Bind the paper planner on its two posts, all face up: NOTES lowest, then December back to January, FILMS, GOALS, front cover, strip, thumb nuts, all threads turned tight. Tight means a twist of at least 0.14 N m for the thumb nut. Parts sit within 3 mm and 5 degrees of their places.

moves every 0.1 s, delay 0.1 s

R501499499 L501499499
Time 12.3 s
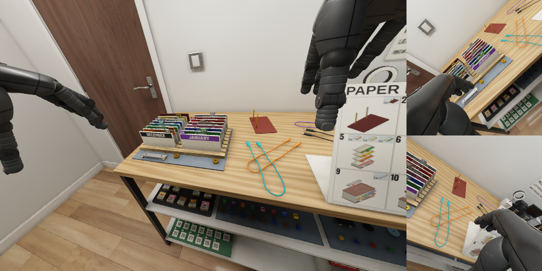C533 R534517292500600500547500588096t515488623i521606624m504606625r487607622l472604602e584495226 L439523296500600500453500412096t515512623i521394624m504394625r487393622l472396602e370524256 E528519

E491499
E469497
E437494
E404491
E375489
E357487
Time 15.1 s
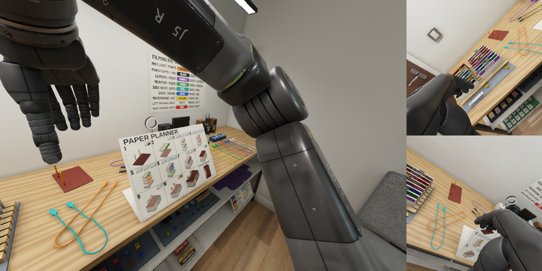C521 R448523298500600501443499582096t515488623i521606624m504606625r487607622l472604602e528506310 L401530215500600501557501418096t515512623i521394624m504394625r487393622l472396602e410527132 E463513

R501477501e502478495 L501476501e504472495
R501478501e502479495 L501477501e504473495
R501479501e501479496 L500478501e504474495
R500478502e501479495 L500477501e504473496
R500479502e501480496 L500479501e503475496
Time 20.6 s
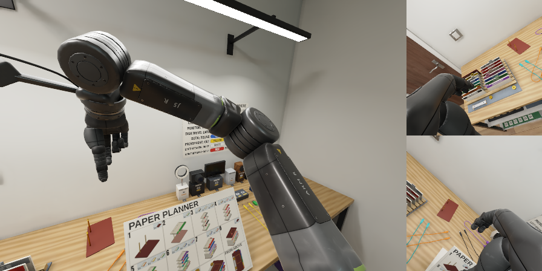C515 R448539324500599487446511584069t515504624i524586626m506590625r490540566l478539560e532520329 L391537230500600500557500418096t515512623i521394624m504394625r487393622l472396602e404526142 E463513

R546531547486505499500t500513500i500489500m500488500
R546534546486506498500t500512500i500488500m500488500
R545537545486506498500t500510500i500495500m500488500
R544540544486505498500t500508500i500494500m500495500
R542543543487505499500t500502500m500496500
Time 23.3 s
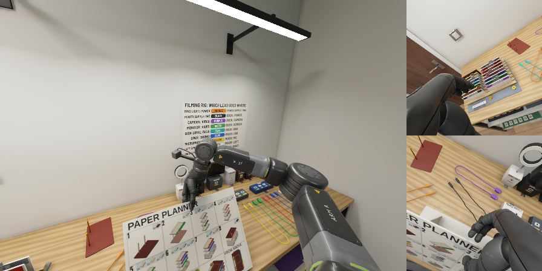C515 R490593355497585447462548579032t515524624i524570626m506570625r490540566l479540560e574557335 L390537230500600500558500418096t515512623i521394624m504394625r487393622l472396602e403526141 E463513

R500500500
hold
Rt500502501i500497500m500497500
Rt500504501i500494500m500495500
Rt500504500m500495500
Rt500506500i500494500m500495500
Rt500506500i500494500m500495500
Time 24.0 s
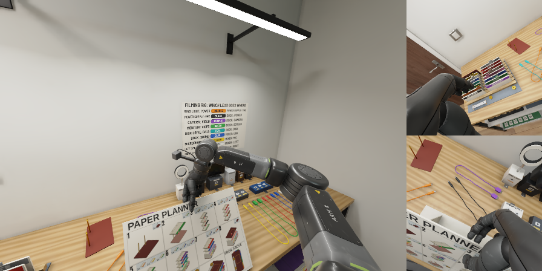C515 R490593355497585447462548579023t515527625i524565626m506565625r490540566l479540560e574557335 L390537230500600500558500418096t515512623i521394624m504394625r487393622l472396602e403526141 E463513

Ri500494500m500495500
Rt500505500i500494500m500495500
Rt500505500i500494500m500495500
Rt500505500i500494500m500495500
Rt500506500i500494500m500495500
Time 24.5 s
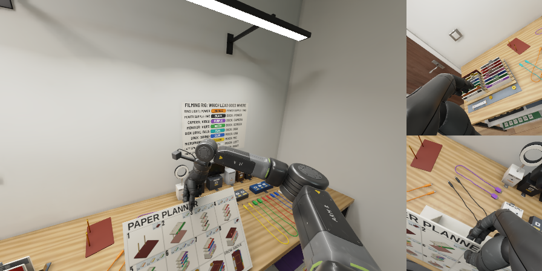C515 R490593355497585447462548579007t515535625i524556626m506558626r490540566l479540560e574557335 L390537230500600500558500418096t515512623i521394624m504394625r487393622l472396602e403526141 E463513

Rt500506500i500495500m500495500
Rt500506500i500499499m500495500
Rt500505498i499495498m500498499r500500499
Rt501511495i498492496m500496496r500500497l500500498
Rt502518492i497491496m500494495
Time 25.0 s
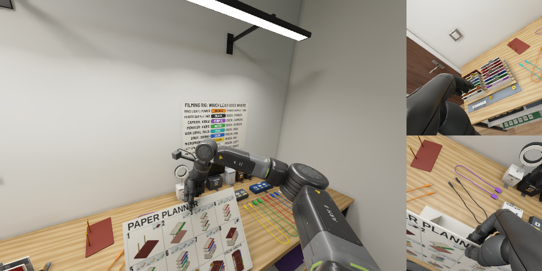C515 R490593355497585447462548579000t515538625i524552626m506553626r490540566l479540559e574557335 L390537230500600500558500418096t515512623i521394624m504394625r487393622l472396602e403526141 E463513

Rt502520492r500500497l501500497
Ri498493497m500496498r500500497
Rt502519493r500500497l501500498
Rr500500497l500500498
hold
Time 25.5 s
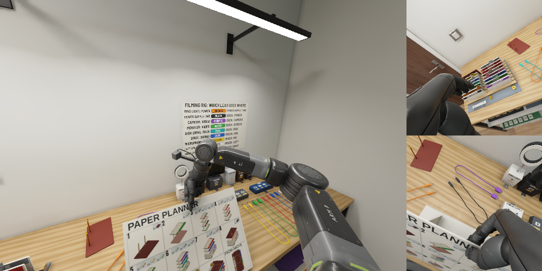C515 R490593355497585447463548579000t515538625i524551626m507552624r490540561l479540556e574557335 L390537230500600500558500418096t515512623i521394624m504394625r487393622l472396602e403526141 E463513

Rr500500497l500500498
hold
Rm499497499r500501497l500501498
hold
R501499501
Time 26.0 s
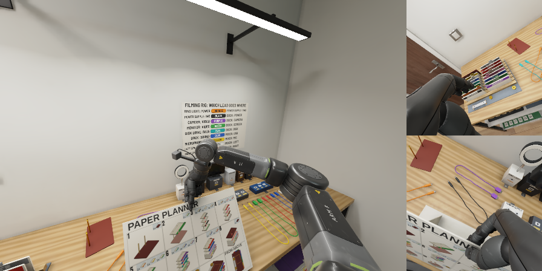C515 R490593355497585447463548579000t515538625i524551626m506552624r490540557l479540553e574557335 L390537230500600500558500418096t515512623i521394624m504394625r487393622l472396602e403526141 E463513

R505499503500499500500r499501499l500501498
R511499506500497501500
R519499510500494501500
R525499513500493500500i498493497r500502499
R532499517500493500500
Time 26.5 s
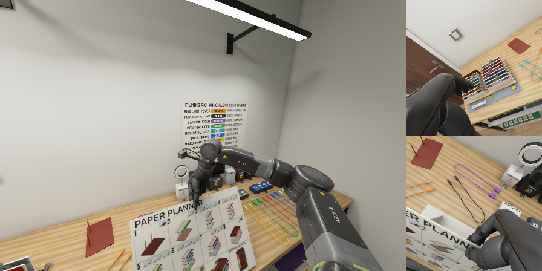C515 R497593358500585447457548577000t515538625i524551626m506551624r490542556l478541551e578558334 L390537230500600500558500418096t515512623i521394624m504394625r487393622l472396602e403526141 E463513

R536499519500494500500
R540499521500496500500
R540499520
R539499520500499500500
R535499518e514499492
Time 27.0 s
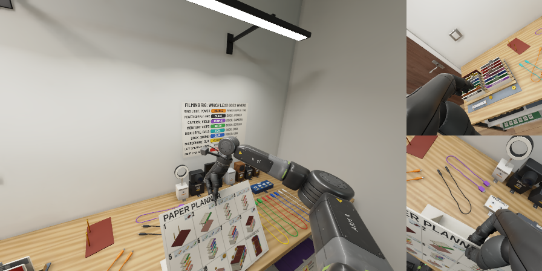C515 R517593368503585447453548574000t515538625i524551626m506551624r490543556l478541551e587560329 L390537230500600500558500418096t515512623i521394624m504394625r487393622l472396602e403526141 E463513

R530499516500499500500
R525498514
R518499510
R512499507
R505499503
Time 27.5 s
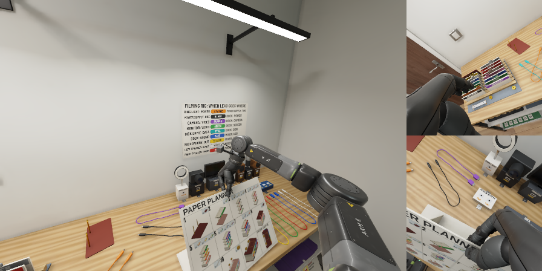C515 R528594374503585447452548574000t515538625i524551626m506551624r490543556l478541551e590561326 L390538230500600500558500418096t515512623i521394624m504394625r487393622l472396602e402527141 E463513

hold
Rt502520492m500498499
R499499500
hold
hold
hold
R498498500
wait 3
Rt501510497i499497499m500499500
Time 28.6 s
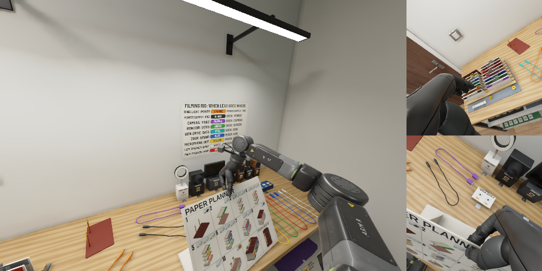C515 R529594374503585447452548574000t515537625i524551626m506552625r490543556l478541551e590561326 L390538230500600500558500418096t515512623i521394624m504394625r487393622l472396602e402527141 E463513

Rt501500500i500501500m500499500
Rt500499500m500501500
Rt500499500i500502501m500502500
Rt500499500i500504501m500503500
Rt500498500m500504500
Rt500493499i500512500m500509500r500499504l500499503
Rt500488499i501519497m500514500
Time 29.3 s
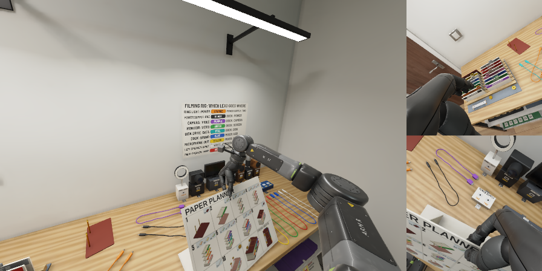C515 R529594374503585447452548574008t515533625i523555627m506557624r490543556l478541551e590561326 L390538230500600500558500418096t515512623i521394624m504394625r487393622l472396602e403527141 E463513

Ri501523497m500513501r500498507l501498506
Rt500494500i500513498l500499503
Ri500502501r500500504
Rr500500502l500500502
Ri500496501r500500502
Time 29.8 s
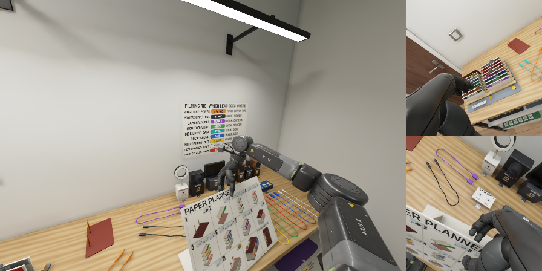C515 R529594374503585447452548574032t515524624i524572625m506570625r490541564l478540556e590561326 L390538230500600500558500418096t515512623i521394624m504394625r487393622l472396602e402527141 E463513

hold
Rr500500502l501500502
Rr500499501
R499495503
R498488507
R498480512
R498475516
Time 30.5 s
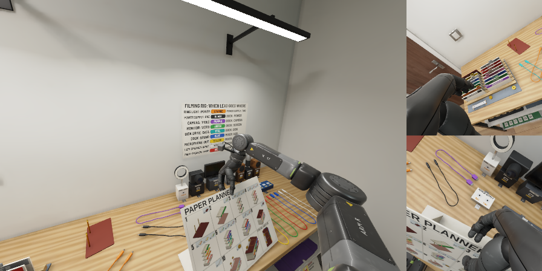C515 R529591376503585447452548574031t515524624i524570626m506570625r490540566l479539559e588559328 L390538230500600500558500418096t515512623i521394624m504394625r487393622l472396602e402527141 E463513

R498475516
R497479513
R498486508
hold
hold
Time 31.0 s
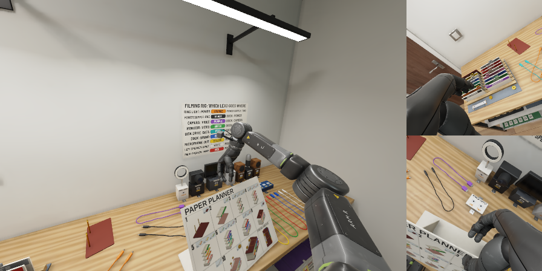C515 R528581382503585447452548574031t515524624i524570626m506570625r490540566l479539559e581556332 L390538230500600500558500418096t515512623i521394624m504394625r487393622l472396602e403527141 E463513

hold
hold
hold
R499500501
hold
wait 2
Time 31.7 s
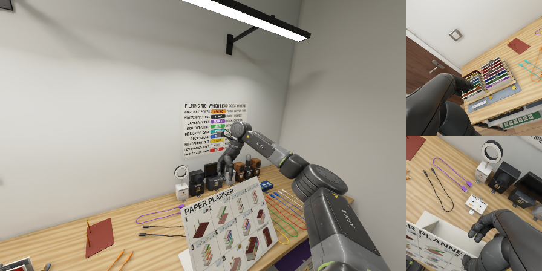C515 R528581382503585447452548574031t515524624i524570626m506570625r490540566l479539559e581556332 L390538230500600500558500418096t515512623i521394624m504394625r487393622l472396602e403527141 E463513

B500501503
B502503510
B504506522
B506510534
B508513546
B509515555
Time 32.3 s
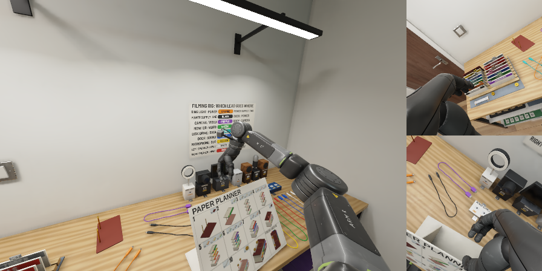C515 R528581382503585447452548574031t515524624i524570626m506570625r490540566l479539559e577556333 L390537230500600500558500418096t515512623i521394624m504394625r487393622l472396602e402527139 E463513

B510518563
B511520569
B513522576
B513522579
B513523582
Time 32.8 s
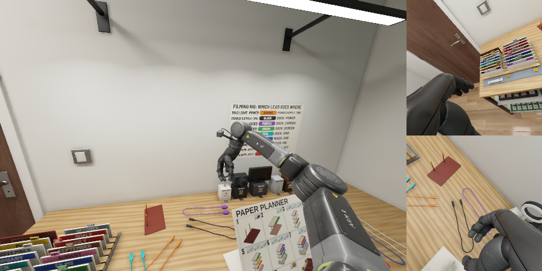C515 R528581382503585447452548574031t515524624i524570626m506570625r490540566l479539559e576556334 L390538230500600500558500418096t515512623i521394624m504394625r487393622l472396602e403527138 E463513

B513523581
R500499499 B513523579
B512522577
B511520570
B510518562
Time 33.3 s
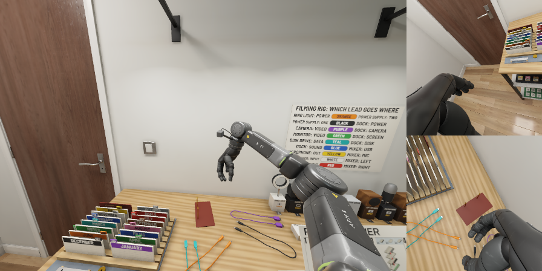C515 R528581382503585447452548574031t515524624i524570626m506570625r490540566l479539559e578556333 L390538230500600500558500418096t515512623i521394624m504394625r487393622l472396602e404527139 E463513

B509515554
B508512544
B506509533
B504506522
hold
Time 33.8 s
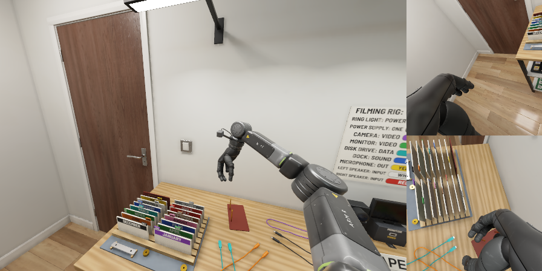C515 R529581382503585447452548574031t515524624i524570626m506570625r490540566l479539559e581556332 L390538230500600500558500418096t515512623i521394624m504394625r487393622l472396602e403527141 E463513

hold
hold
hold
hold
hold
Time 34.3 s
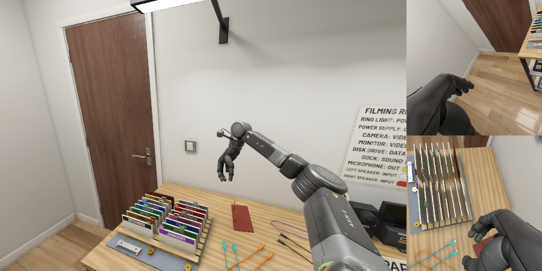C515 R528581382503585447452548574031t515524624i524570626m506570625r490540566l479539559e581556332 L390538230500600500558500418096t515512623i521394624m504394625r487393622l472396602e402527141 E463513

E499501
E495516
E489545
E481577
E477597
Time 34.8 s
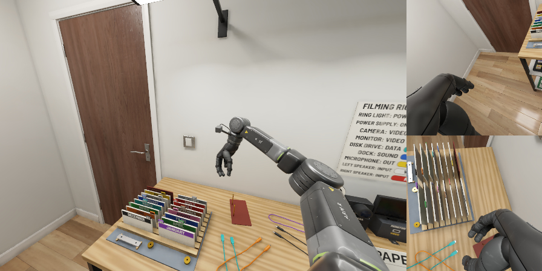C520 R524579383504585447451548572031t515524624i524570626m506570625r490540566l479539559e579554334 L390535228500600500560500420096t515512623i521394624m504394625r487393622l472396602e405524139 E462518

E477597
E482575
hold
hold
hold
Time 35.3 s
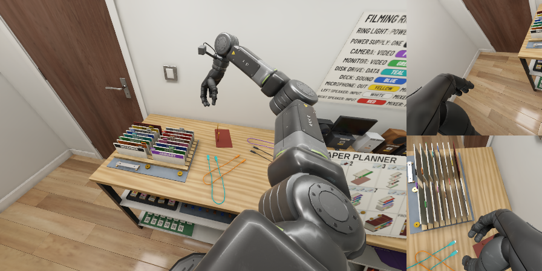C543 R509569388510585448444548567031t515524624i524570626m506570625r490540566l479539559e568544344 L390526220500600500567500426096t515512623i521394624m504394625r487393622l472396602e413515133 E456541

hold
hold
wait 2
R490502499502502500500t500506500i500494500m500494500
R478506497505506499500t500511500i500489500m500489500
R461511495509510499500t501511497i499494498m500495498r500500499
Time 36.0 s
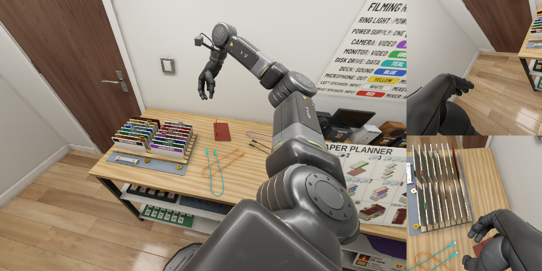C544 R504570388508586450446546570022t515528625i524565626m506565626r490540566l479539559e566544345 L390526220500600500567500426096t515512623i521394624m504394625r487393622l472396602e414515133 E456542

R448514494512513499500t500501500i500498500m500499500r500501500
R437517492515516498500t500502500i500497500m500498500
R432519491516518498500t501511497i500493499m500493498r500500499l500500499
R430520491517518498500t500499500i500499500m500499500r500500501l500500501
R430520491517518499500t500502500i500498500m500499500r500499500l500499500
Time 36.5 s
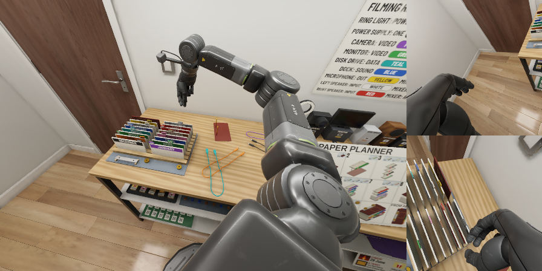C544 R474580385501596472470527591004t516539622i523557624m506558624r490540565l479539559e553545349 L390526220500600500567500426096t515512623i521394624m504394625r487393622l472396602e414515133 E456542

R430521491517518499500t501513495i499493497m499494497r500500498l500500499
R431521491517518498500t500498501i500499500m500499501r499500500l501500500
R430521491517519498500t500504499i500497500m500498500r500501500l500501500e422499493
R430521491517519499500t500503499i500498500m500499500r500500497l500500497
R432522492517518499500t499495502i500503501m500502501r500500501l500500501
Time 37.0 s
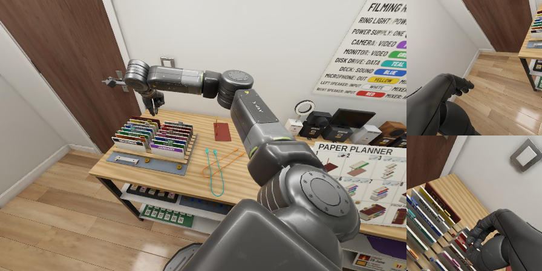C544 R438591383500600501502499600000t516541622i523555624m506556624r490540565l479540559e517545348 L390526220500600500567500426096t515512623i521394624m504394625r487393622l472396602e414515133 E456542

R439524492515516498500
R455527494512512499500r500500502l500500502
R471530496508509500500r500500501
R487531500504505500500
R497529501502502500500
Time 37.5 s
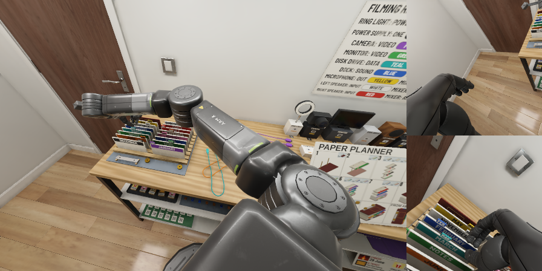C544 R417605381504598518520482596009t515535624i523559625m506559625r490540566l478539560e488553335 L390526220500600500567500426096t515512623i521394624m504394625r487393622l472396602e415515134 E456542

R501525501
R501520500
R501512500
hold
hold
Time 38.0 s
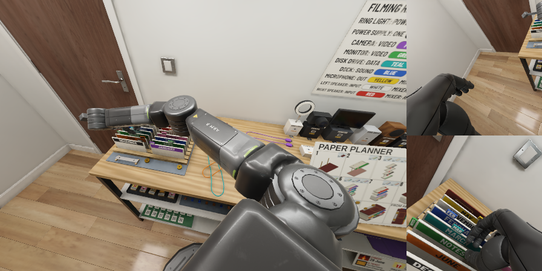C544 R417614381504598519520481596009t515535625i523559625m506559625r490540566l478539560e487558334 L390526220500600500567500426096t515512623i521394624m504394625r487393622l472396602e415515133 E456542

hold
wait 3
R503498501
hold
hold
hold
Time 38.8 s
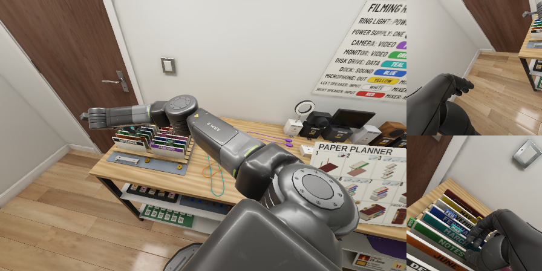C544 R417613381504598519521481596009t515535625i523559625m506559625r490540566l478539560e488558334 L390526220500600500567500426096t515512623i521394624m504394625r487393622l472396602e415515133 E456542

R499505500
R497511501
R497514502
R499513502
R500510501
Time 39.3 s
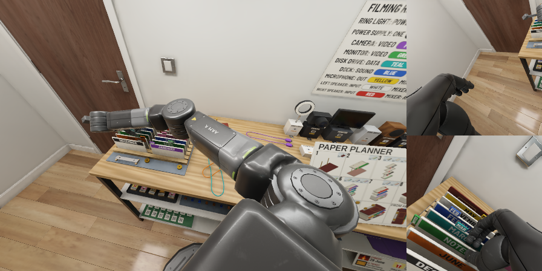C544 R416618382504598519521481596009t515535625i523559625m506559625r490540566l478539560e486561332 L390526220500600500567500426096t515512623i521394624m504394625r487393622l472396602e415515133 E456542

R501508500
hold
hold
hold
hold
Rt500506500i500495500m500495500
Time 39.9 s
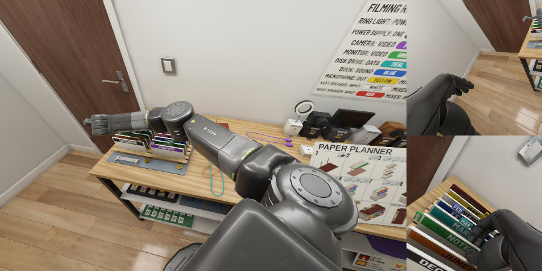C544 R416620382504598519520480596009t515535624i523559625m506559625r490540566l478539559e485562332 L390526220500600500567500426096t515512623i521394624m504394625r487393622l472396602e415515133 E456542

hold
Ri500495500m500495500
Rt500501500i500494500m500499500
Rt501507497i500496498m500497498r500500499
Rt502514495i499494497m500494497r500500497l501500497
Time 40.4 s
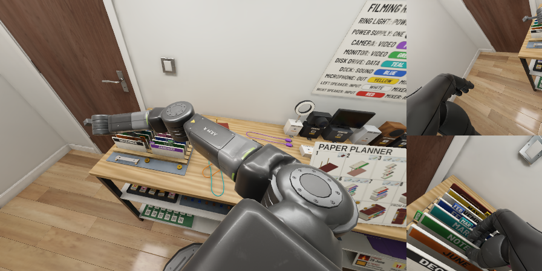C544 R416621382504598519520481596001t515538625i524554627m506555626r490540566l478539559e485562332 L390526220500600500567500426096t515512623i521394624m504394625r487393622l472396602e415515133 E456542

Rt502520492i498493496m500492496
Rt502518493r500500497
Ri498491496m499492496r500500497l501500498
Rl501500498
Rr500500497l500500498
Rr500500497l500500498
R501493500
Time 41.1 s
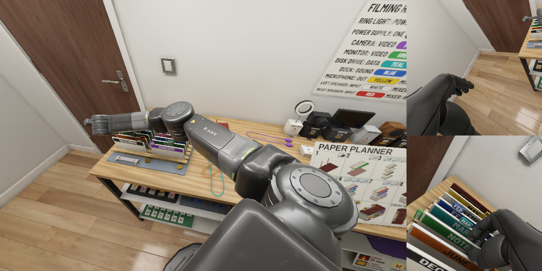C544 R416621382504598519521481596000t515540624i524554625m506555625r490540560l479539555e485562332 L390526220500600500567500426096t515512623i521394624m504394625r487393622l472396602e415515133 E456542

R501483500r500501497l500501498
R501469501
R501454500
R502444500r500501499l500501499
R502439500
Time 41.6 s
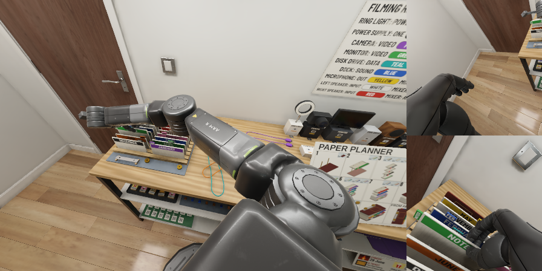C544 R416607382504598519520481596000t515540624i524554625m506555625r490540557l479540552e487552334 L390526220500600500567500426096t515512623i521394624m504394625r487393622l472396602e415515133 E456542

R516448504496502504500
R539462509491507510500r499501499l500501499
R562478515487512515500
R573488517485514518500
R577493518484515519500t503516494r500502499e585508528
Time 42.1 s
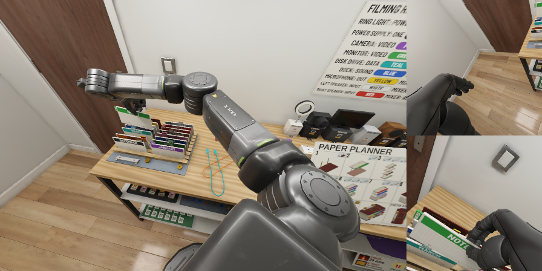C544 R432587385491599507533496594000t515540624i524554625m506555625r490542556l478542551e512544347 L391526220500600500567500426096t515512623i521394624m504394625r487393622l472396602e415514134 E456542

R577497517483516520500e585514519
R575500515483516519500
R576504515483516519500
R576506516483515519500
R576512516483515519500
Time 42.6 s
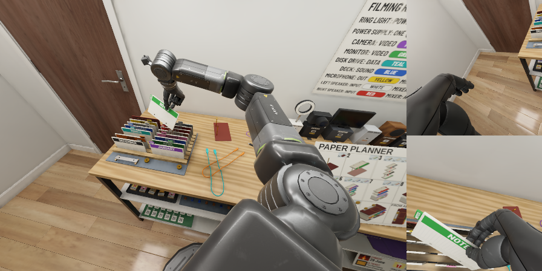C544 R465585390460591490550531581000t515540624i524554625m506554625r490543555l478542551e546549350 L390526220500600500567500426096t515512623i521394624m504394625r487393622l472396602e414515133 E456542

R574515515484515519500
R573517514484515519500
R571517514484514519500
R572517514484515519500
R571517514484515518500
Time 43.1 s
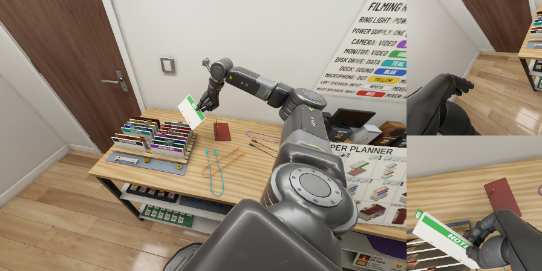C544 R505593398425564482549571550000t515540624i524554625m506554625r490543555l478542551e585554335 L390526220500600500567500426096t515512623i521394624m504394625r487393622l472396602e414515133 E456542

R570518513485514518500
R565521512486513517500
R560526511487512516500
R552530510488511514500
R546534509489510512500
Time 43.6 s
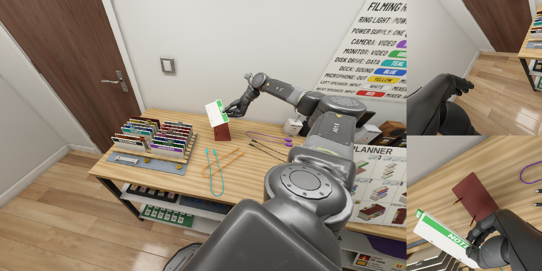C544 R538603404406534490531593519000t515540624i524554625m506554625r490543555l478542551e594553327 L390526220500600500567500426096t515512623i521394624m504394625r487393622l472396602e413515133 E456542

R539536507490509510500
R535536506492508509500
R529531505493507508500
R522523504495505506500
R512513503497503504500
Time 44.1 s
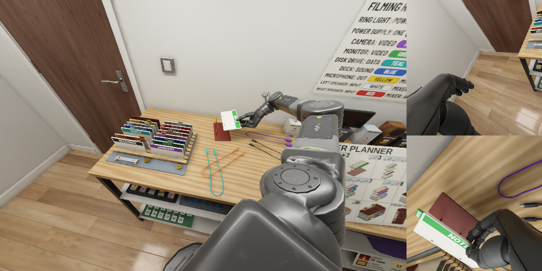C544 R557620407401516500516599502000t515540624i524554625m506554625r490543555l478542551e586562333 L390526220500600500567500426096t515512623i521394624m504394625r487393622l472396602e413515133 E456542

R504505501
hold
hold
R499499500
hold
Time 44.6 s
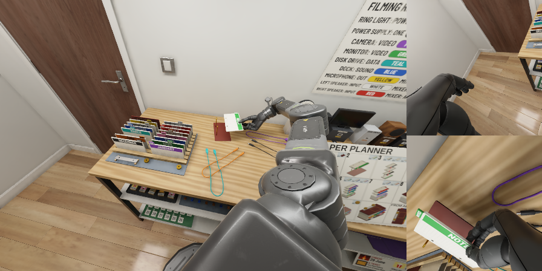C544 R559622407401514501514599500000t515540624i524554625m506554625r490543555l478542551e585564334 L390526220500600500567500426096t515512623i521394624m504394625r487393622l472396602e413515133 E456542

R497499501
R488497502500499501500
R479495504
R472495506500498502500
R471495507500498502500
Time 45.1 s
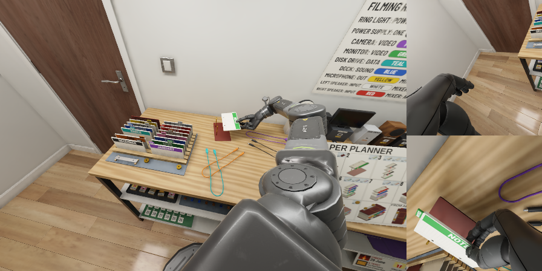C544 R553621409401512500512599500000t515540624i524554625m506554625r490543555l478542551e583564335 L390526220500600500567500426096t515512623i521394624m504394625r487393622l472396602e413515133 E456542

R477499504e492500506
R486502501
R493504499
R495504498
R496503499
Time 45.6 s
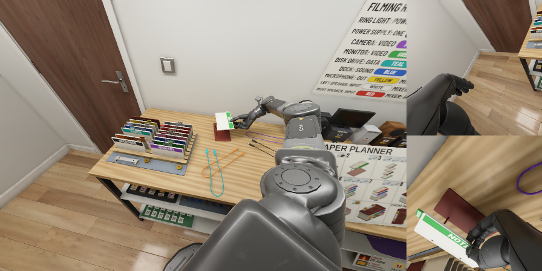C544 R546622410401511499511599500000t515540624i524554625m506554625r490543555l478542551e581564336 L390526220500600500567500426096t515512623i521394624m504394625r487393622l472396602e413515133 E456542

R497503500
R497503500
R497502499
R497502499500499498500
R498501500500499497500
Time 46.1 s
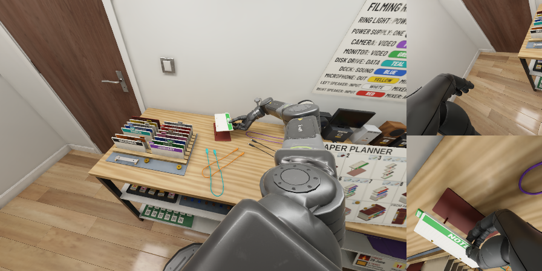C544 R545624409401512498512599500000t515540624i524554625m506554625r490543555l478542551e581565337 L390526220500600500567500426096t515512623i521394624m504394625r487393622l472396602e413515133 E456542

R498501501500500496500
R499501500500500495500
R499501500500500495500
R499501500500500496500
hold
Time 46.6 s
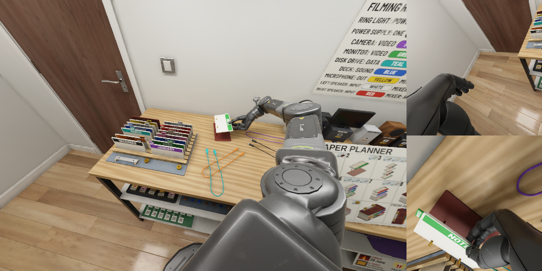C544 R545626410402519498519598500000t515540624i524554625m506554625r490543555l478542551e582563336 L390526220500600500567500426096t515512623i521394624m504394625r487393622l472396602e413515133 E456542

hold
hold
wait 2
R497499500
Rt502517493i497491496m499494497
hold
